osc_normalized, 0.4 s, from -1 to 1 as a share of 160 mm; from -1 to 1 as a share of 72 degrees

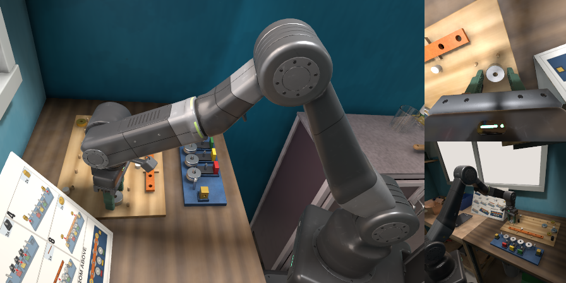R 644 153 881, 0 0 -100, -25 97 0, 51. Base. Camera 335 555 1509, 18 -75 -64, -92 -36 17

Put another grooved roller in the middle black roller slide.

[-0.001, -0.001, -0.020, 0.000, 0.000, 0.000, 0.80, 0.000, 0.000, 0.000]
